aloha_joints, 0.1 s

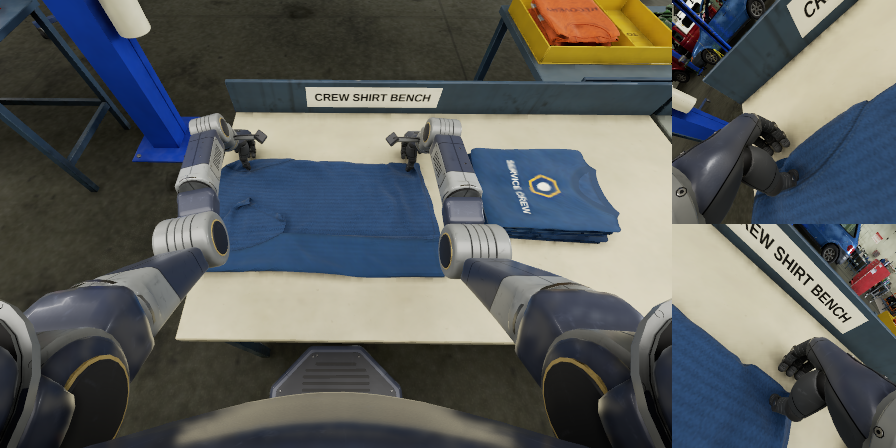R joints 4 49 -3 32 6 -46 -6, 702 -218 15, -3 0 -100, 100 4 -3, 35, tips 15 21 124, 21 71 125, 4 72 125, -13 73 122, -28 75 109. L joints 6 52 7 28 3 -46 -15, 706 264 16, -4 0 -100, -100 3 4, 35, tips 15 -22 124, 21 -72 126, 4 -72 125, -12 -73 121, -28 -75 109. Torso joints 641. Base. Head 0 60. Camera 99 0 685, 50 0 -87, 0 -100 0
[0.107, 0.912, 0.115, 0.483, 0.059, -0.796, -0.264, 0.37, 0.015, -0.022, 0.124, 0.021, -0.072, 0.126, 0.004, -0.072, 0.125, -0.012, -0.073, 0.121, -0.028, -0.075, 0.109, 0.066, 0.859, -0.045, 0.566, 0.099, -0.806, -0.108, 0.37, 0.015, 0.021, 0.124, 0.021, 0.071, 0.125, 0.004, 0.072, 0.125, -0.013, 0.073, 0.122, -0.028, 0.075, 0.109, 0.641, 0.000, 0.000, 0.000, -0.001, 1.050]

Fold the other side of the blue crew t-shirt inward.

[0.108, 0.915, 0.115, 0.472, 0.060, -0.788, -0.265, 0.38, 0.014, -0.021, 0.124, 0.021, -0.072, 0.126, 0.004, -0.072, 0.125, -0.012, -0.073, 0.121, -0.028, -0.075, 0.109, 0.065, 0.864, -0.046, 0.546, 0.098, -0.800, -0.108, 0.38, 0.015, 0.021, 0.125, 0.021, 0.074, 0.126, 0.004, 0.072, 0.125, -0.012, 0.073, 0.122, -0.028, 0.074, 0.109, 0.641, 0.000, 0.000, 0.000, -0.001, 1.049]
